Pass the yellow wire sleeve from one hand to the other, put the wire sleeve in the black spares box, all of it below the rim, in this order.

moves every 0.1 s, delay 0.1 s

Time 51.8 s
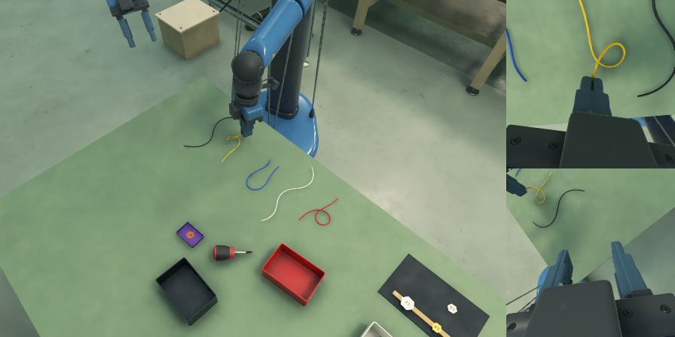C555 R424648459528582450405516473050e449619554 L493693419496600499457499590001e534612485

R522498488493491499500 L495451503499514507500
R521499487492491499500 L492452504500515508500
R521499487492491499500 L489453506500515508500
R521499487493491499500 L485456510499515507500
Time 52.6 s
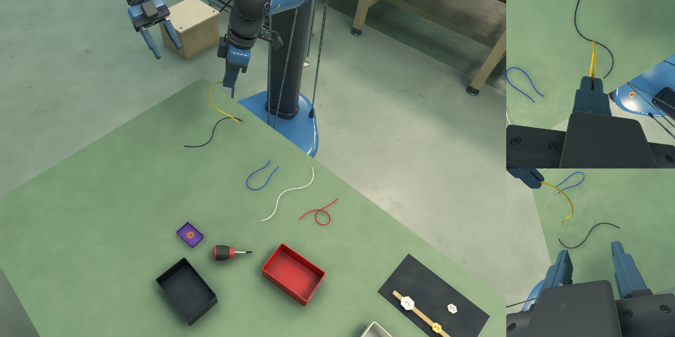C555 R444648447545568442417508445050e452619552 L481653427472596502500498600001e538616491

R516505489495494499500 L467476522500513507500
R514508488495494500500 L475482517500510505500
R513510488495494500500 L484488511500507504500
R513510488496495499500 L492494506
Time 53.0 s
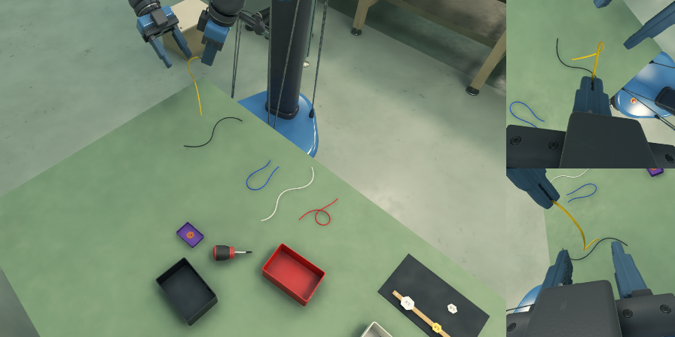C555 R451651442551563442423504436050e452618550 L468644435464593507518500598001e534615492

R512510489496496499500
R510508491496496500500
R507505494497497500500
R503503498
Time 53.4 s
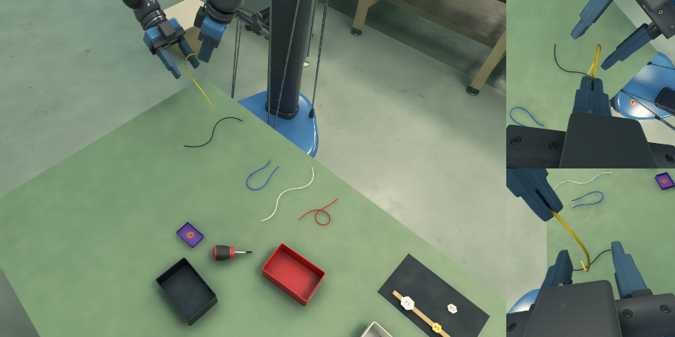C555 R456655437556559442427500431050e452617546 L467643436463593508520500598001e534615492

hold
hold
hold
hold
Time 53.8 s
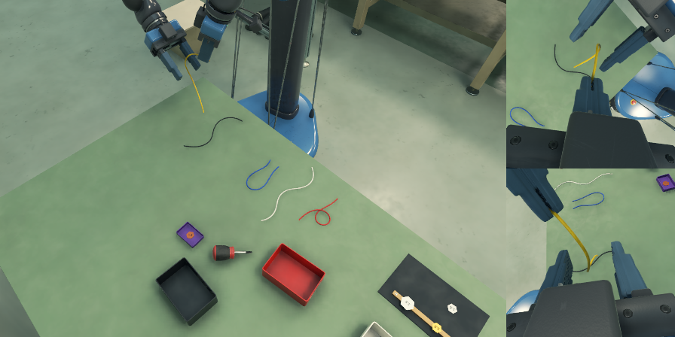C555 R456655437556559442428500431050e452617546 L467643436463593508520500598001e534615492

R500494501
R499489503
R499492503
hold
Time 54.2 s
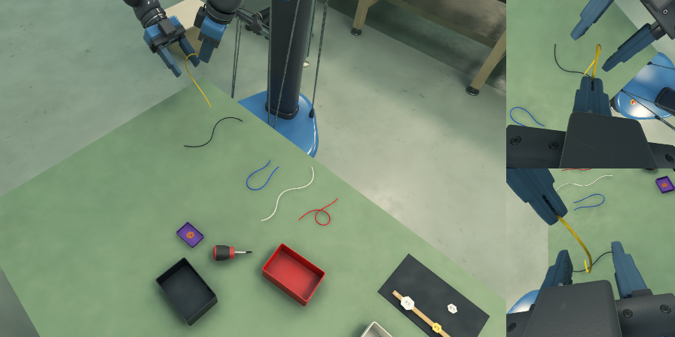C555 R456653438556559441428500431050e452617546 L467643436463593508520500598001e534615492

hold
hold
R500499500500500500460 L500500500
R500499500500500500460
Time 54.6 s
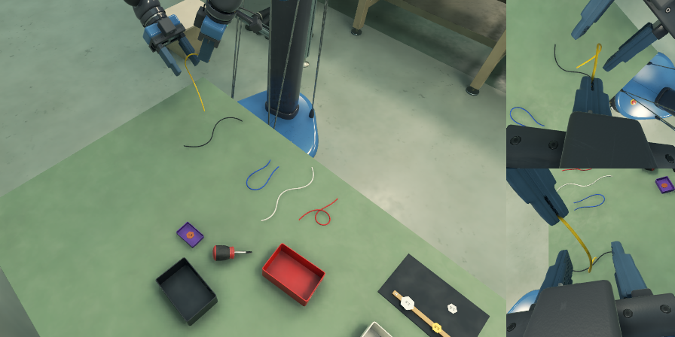C555 R456652438556559442428500431050e452617547 L467643436463593508520500598001e534615492

R500500500500500500460
hold
R500499501500500500464
hold
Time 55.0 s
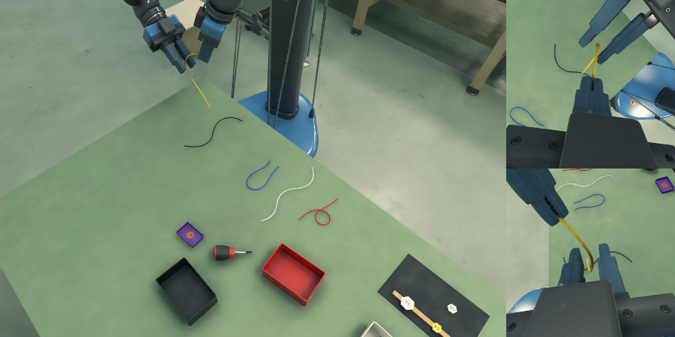C555 R456652438556559442428500431014e452617546 L467643436463593508520500598001e534615492

R500500500
hold
hold
hold
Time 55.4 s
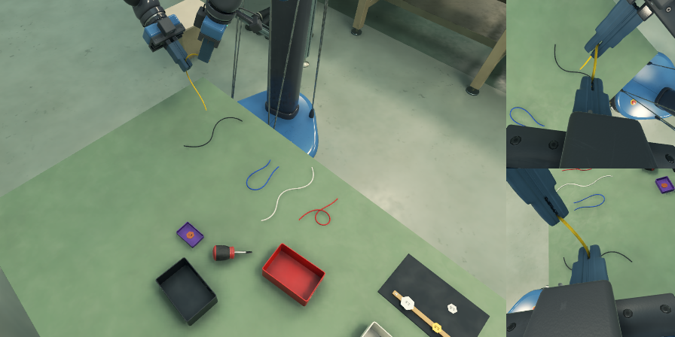C555 R456652438556559442428500431001e452617547 L467643436463593508520500598001e534615492

hold
hold
L500500500500500500526
hold
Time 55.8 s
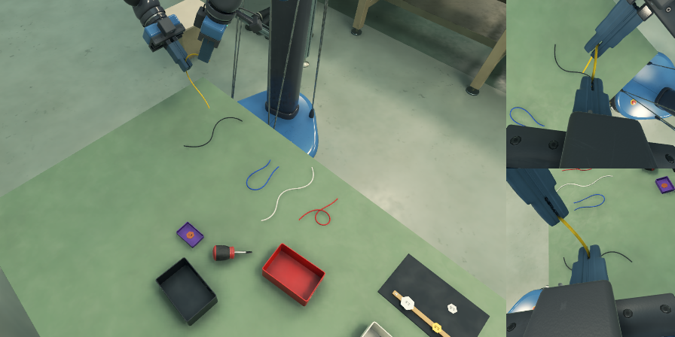C555 R456652438556559442428500431001e452617547 L467643436463593508520500598001e534615492

L501499500
hold
L500499500
hold
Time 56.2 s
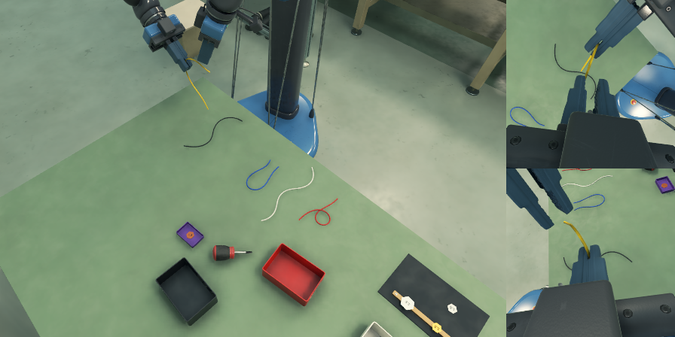C555 R456652438556559442428500431001e452617547 L467643436463593508520500598022e534615492

hold
hold
R497499502502501502500 L511499498
R493498504505502505500 L523498496
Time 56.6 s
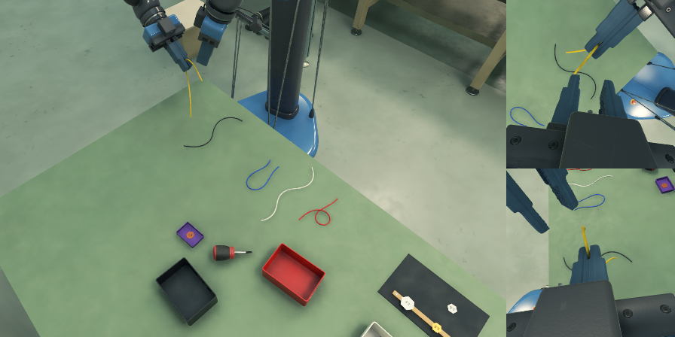C555 R455652438556559442427500431001e452617547 L468643436463593508520500598027e534615492

R490497506508504507500 L533498494500498502500
R488497507509505508500 L539498493500495503500
R487497508509505509500 L538499492500491506500
R487496507509505509500 L533500492501488508500
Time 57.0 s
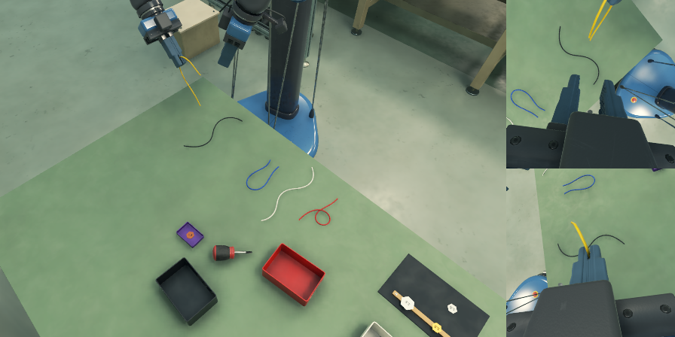C555 R450651441545572447423500436001e452617547 L483642433459591505514500599027e541618494

R489497506508504507500 L525501494501489507500
R492498504505502504500 L518501496500492505500
R496499502503501502500 L509501498500496503500
L502500499
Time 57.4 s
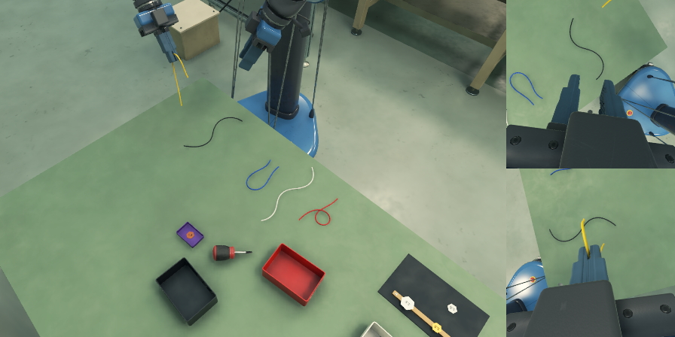C555 R446650443535580452420499440001e452617545 L493642430450587500500500600027e548620500

R500500500
hold
hold
B501501500
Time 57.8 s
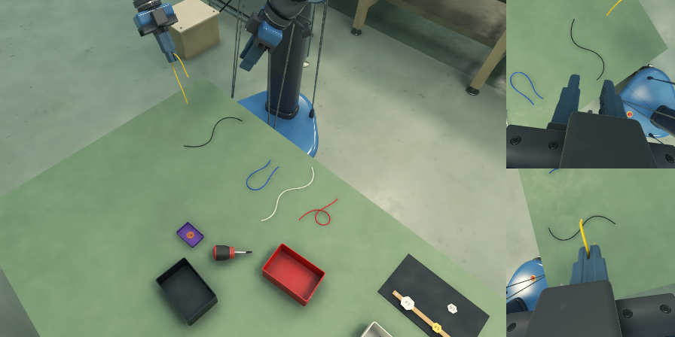C555 R446650443535581452420499440001e452617545 L493642430450586500499500600027e549620500

B503504501
R500500500 B506507502
B510510503
B513514505
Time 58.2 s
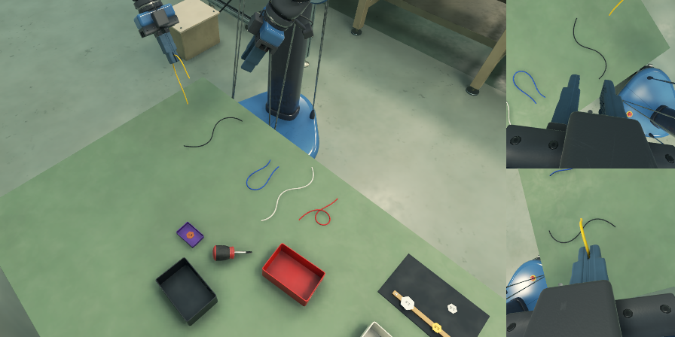C555 R447650440535580452420499440001e453617543 L494642428450587499499501600027e549620498

B515517506
B517519506
B520522506
B522525507
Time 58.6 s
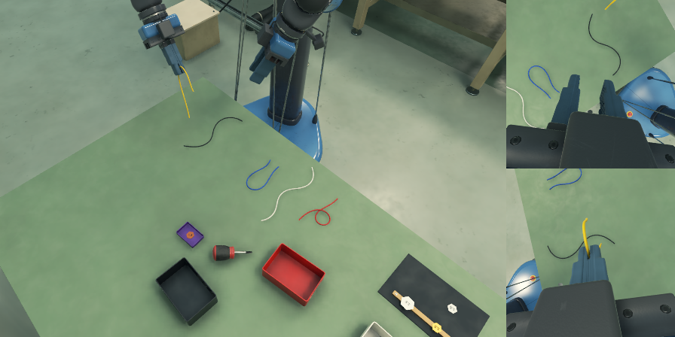C555 R453650428536581453421499438001e456617532 L500642417450587498497500600027e553620489

B524527509
B526530510
B528532510
B530534510
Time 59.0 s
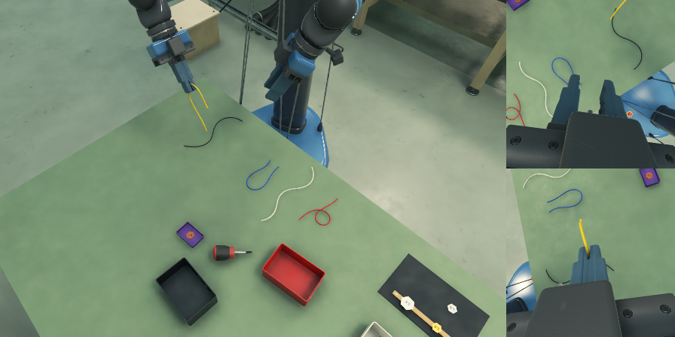C555 R462650411538580454423499436001e462617515 L509642400450587497495500600027e560620475

B532535511
B533537511
B533538512
B534539512
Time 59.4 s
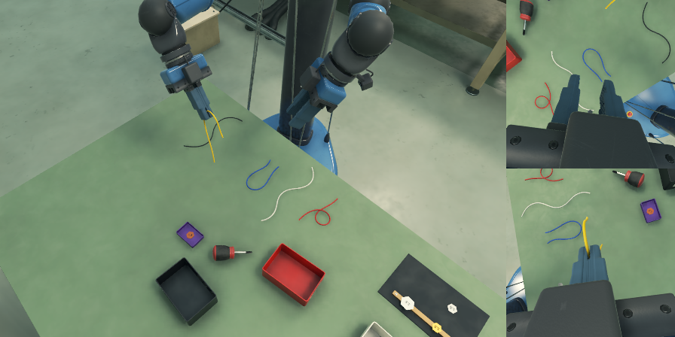C555 R474650388539581455425499434001e470617493 L522642379450587495491500600027e570620456

B535540512
B536541512
B536541513
B536540513
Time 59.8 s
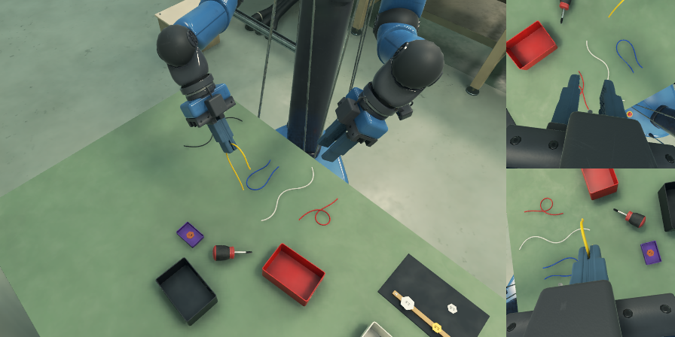C555 R489650364541581457428499431001e481617469 L537642357450587493487500599027e582620435

B536540512
B535540512
B534539512
B534538512
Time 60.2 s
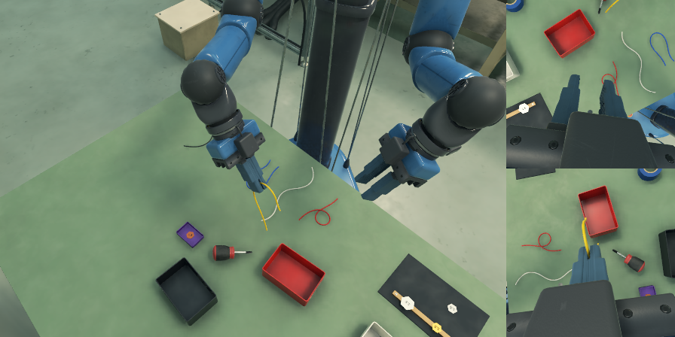C555 R504650339542581459431499428001e492617444 L552642334451587492483500599027e594620415

B533537511
B531535511
B529533511
B528531510
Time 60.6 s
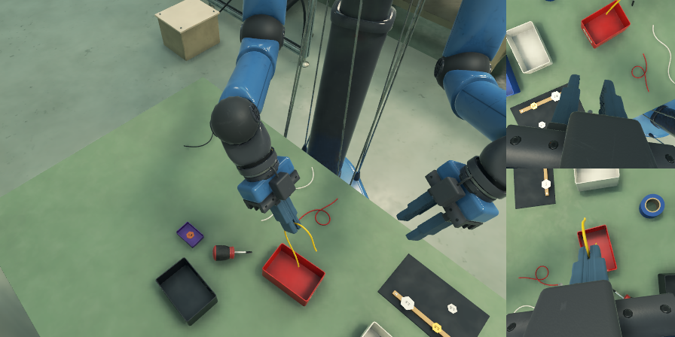C555 R519650318544581460433499425001e504617422 L568642315451586490480500598027e607620397

B526529509
B524527508
B522525507
B520522507
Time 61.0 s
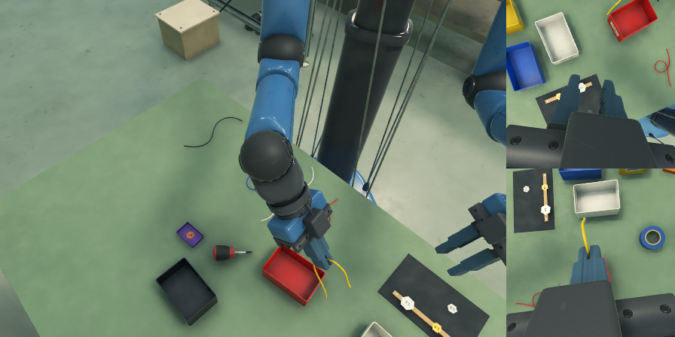C555 R531650302545581461435499424001e513617405 L580642300451586488477500597027e617620382

B517518506
B514516505
B511513504
B509510503
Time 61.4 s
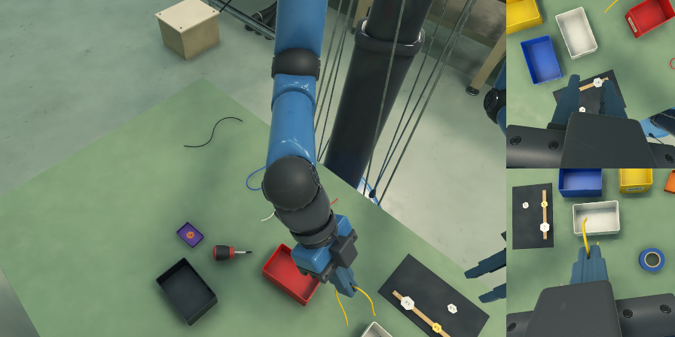C555 R539650292545581462437500423001e520617393 L588643290451586488476500597027e624620373

B506506502
B503503501
hold
hold
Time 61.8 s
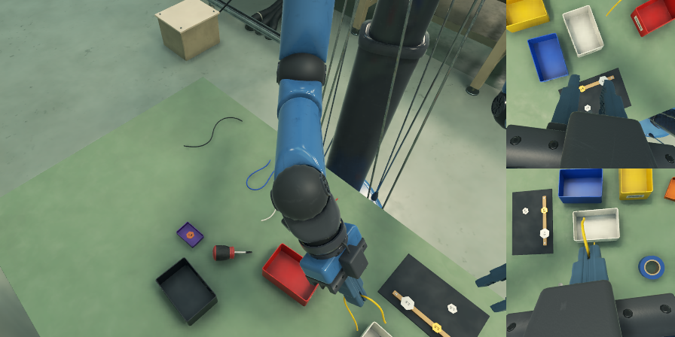C555 R541650289546581463437499422001e522617389 L590642288451586487475500597027e626620370

hold
hold
hold
hold
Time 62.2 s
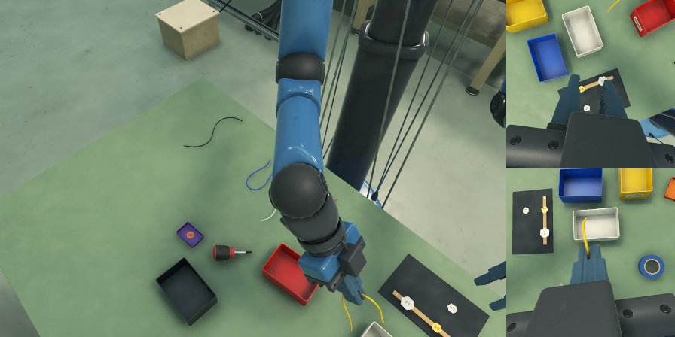C555 R541650289546581462437499422001e522617389 L590642288452587487475500597027e626620370

hold
R487501503501501502500
R473503507503502505500
R460505510505503507500
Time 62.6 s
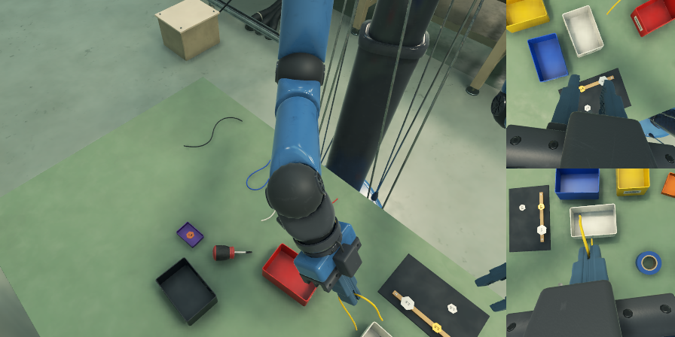C555 R537651290543582463436499423001e522617389 L590642288451586487475500597027e626620370

R451507512505504508500
R448507512505504508500
R449507512506503509500
R449507512506503510500
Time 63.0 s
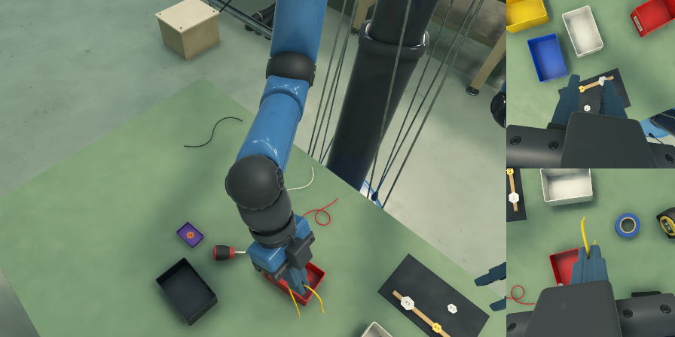C555 R516654295531589468432497426001e518617390 L590642288451586487475500597027e626620370

R448507512506504509500
R448507513506504509500
R448507513506504510500
R448506513506504510500
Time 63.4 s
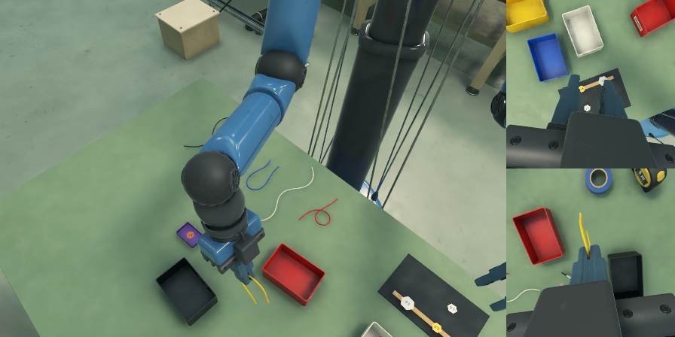C555 R492657301517595475429494430001e512615389 L590642288451586487475500597027e626620370

R448505512506504509500
R449506512506504509500
R451506512505504509500
R462504510504503507500
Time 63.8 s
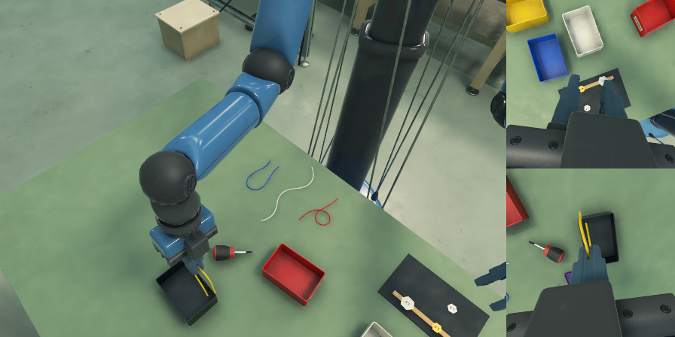C555 R469660306502599483426490433001e506613386 L590642288451586487475500597027e626620370

R474502507503502505500
R487501503502501503500
hold
hold
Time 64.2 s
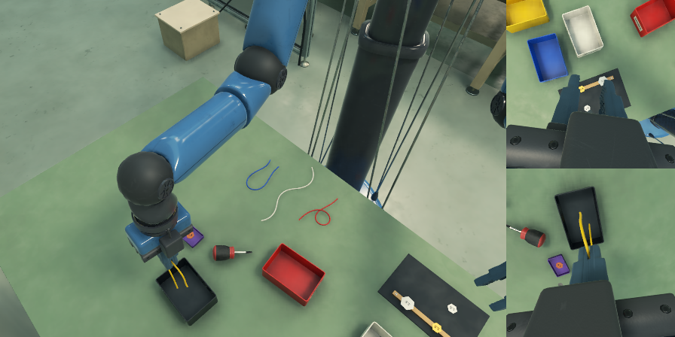C555 R459661309496599487425488435001e502611385 L590642288451587487475500597027e626620370

R501500500
hold
hold
hold
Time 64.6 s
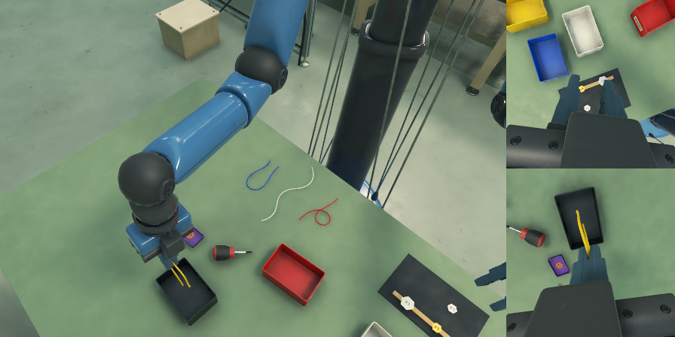C555 R460661309496599487425488435001e502611385 L590642288451587487475500597027e626620370

hold
hold
hold
hold
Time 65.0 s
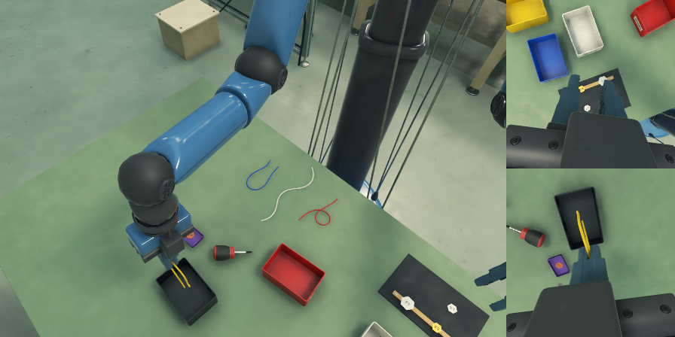C555 R460661309496599487425488435001e502611385 L590642288451587487475500597027e626620370

hold
hold
hold
hold
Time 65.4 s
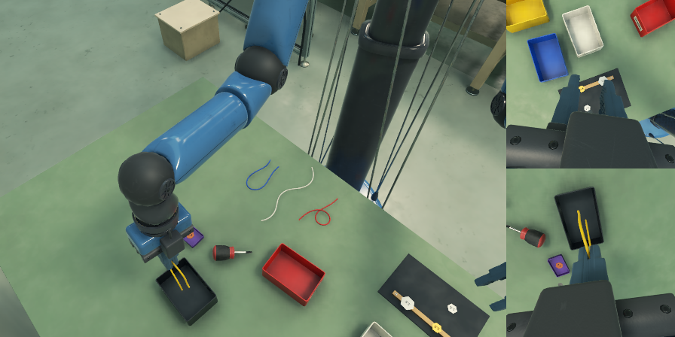C555 R460661309496599487425488435001e502611385 L590642288451587487475500597027e626620370

hold
hold
hold
hold
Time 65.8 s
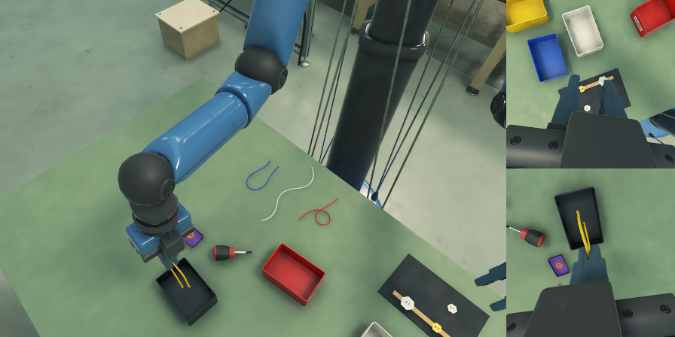C555 R460661309496599487425488435001e502611385 L590642288451587487475500597027e626620370

hold
hold
hold
hold
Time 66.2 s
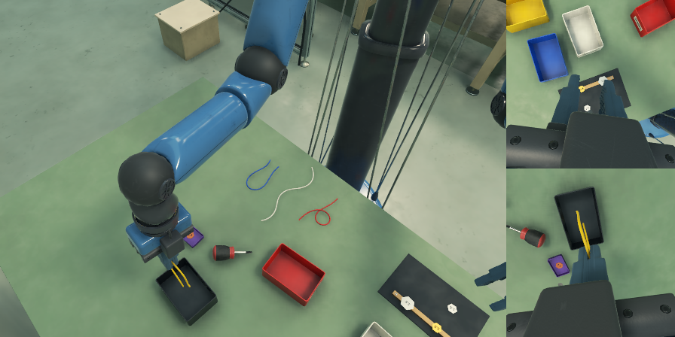C555 R460661309496599487425488435001e502611385 L590642288451587487475500597027e626620370

hold
hold
hold
hold
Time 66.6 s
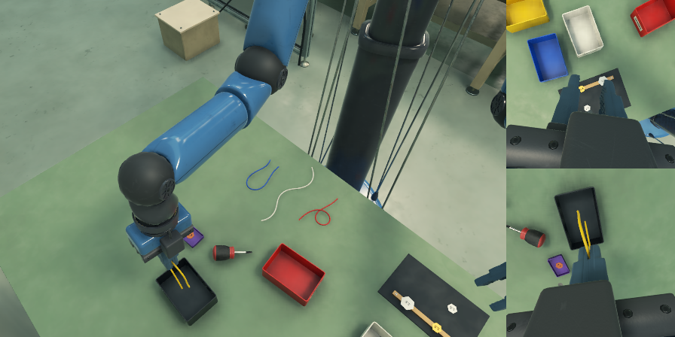C555 R460661309496599487425488435001e502611385 L590642288451587487475500597027e626620370

hold
hold
R501509503
R503519506
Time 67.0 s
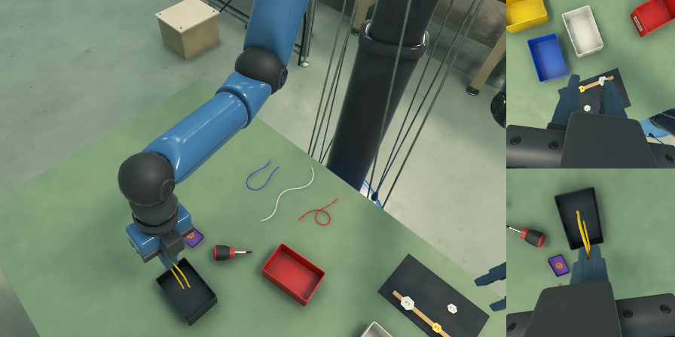C555 R460661308496599487425488435001e502611385 L590642288451587487475500597027e626620370

R502524505
R501525502
R500525501
R500526500
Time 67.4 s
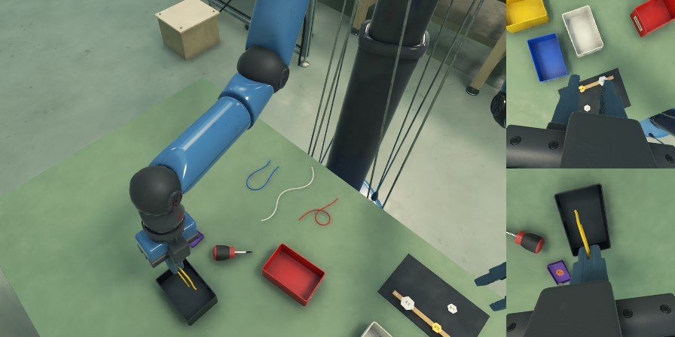C555 R460672310496599487425489435001e503612386 L590642288451587487475500597027e626620370

R500526500
R500525500
R500525499
R499526497
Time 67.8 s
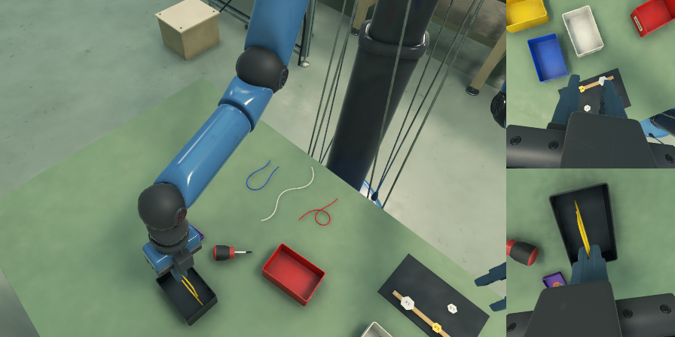C555 R460684310496599487425489435001e503612386 L590642288451587487475500597027e626620370

R497526494
R496524493
R497521495
R499517498
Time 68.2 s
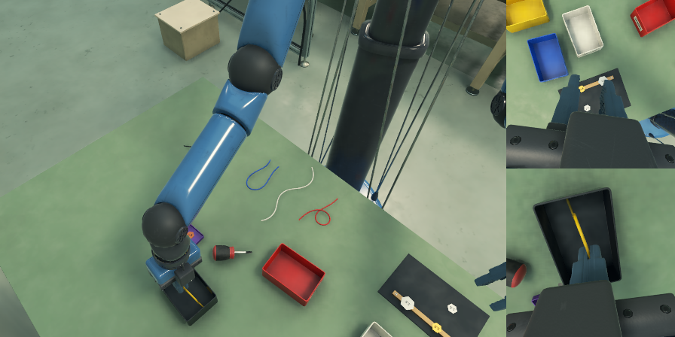C555 R459696308496599487425489435001e499608380 L590642288451587487475500597027e626620370

R500515499
R500514500
R500508500
hold
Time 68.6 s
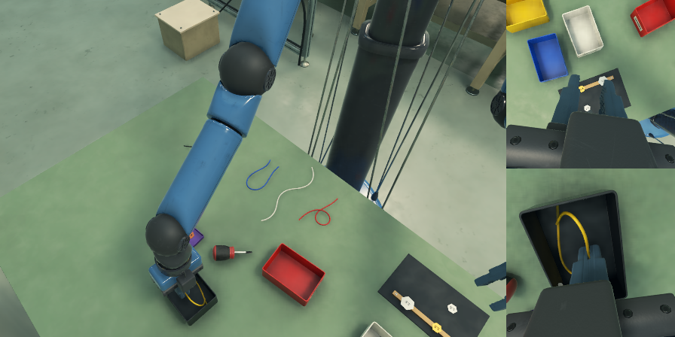C555 R459703307496599487425488435001e496603374 L590642288451587487475500597027e626620370

hold
R500499501500500500512
hold
hold
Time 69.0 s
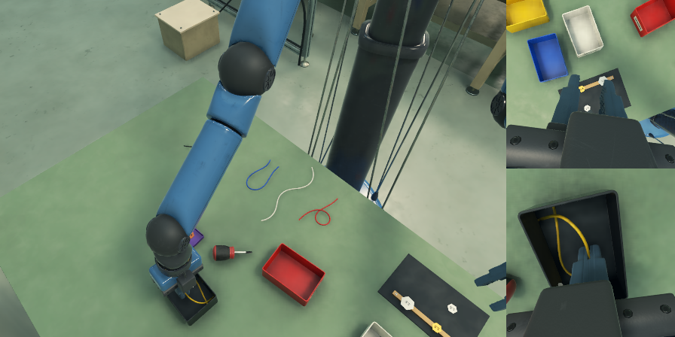C555 R459703307496599487425488435002e496602373 L590642288451587487475500597027e626620370

R500499500
hold
hold
hold
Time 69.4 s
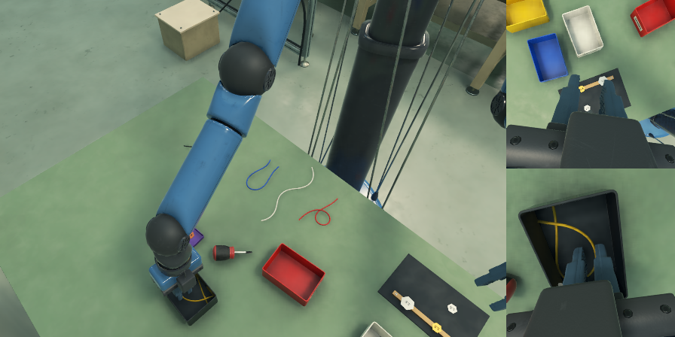C555 R459702307496599487425488435013e496602374 L590642288451587487475500597027e626620370

hold
R500489501
R501477502
R502470504
R504468505
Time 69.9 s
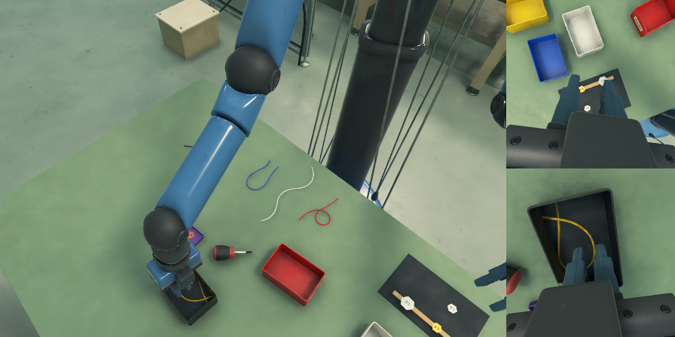C555 R459696308496599487425488435013e499606378 L590642288451587487475500597027e626620370

R507467508
R512467511500500500500
R519465517
R524465522
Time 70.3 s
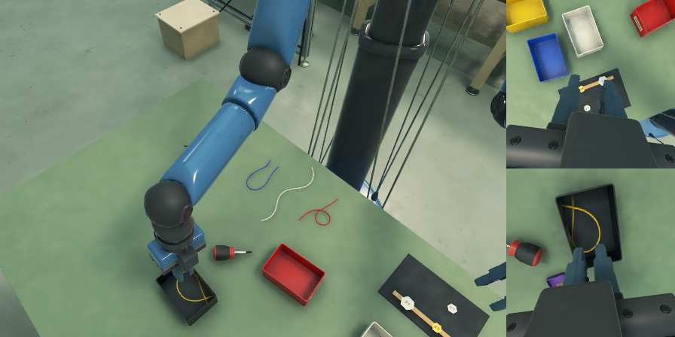C555 R463681312495599486425488435013e504613387 L590642288451587487475500597027e626620370

R522472520
R516481514
R508491507
hold
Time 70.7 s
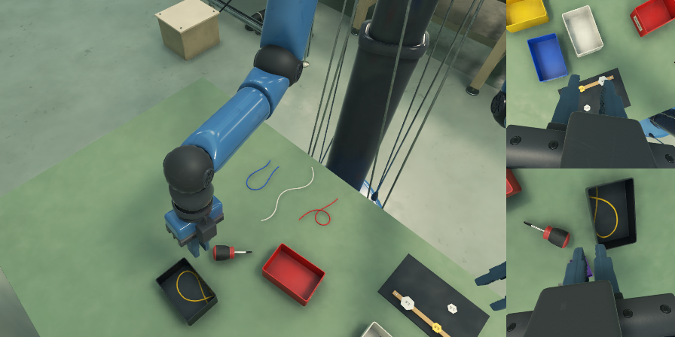C555 R471670320495599486425487435013e511618397 L590642288451586487475500597027e626620370

hold
hold
R500499500
hold
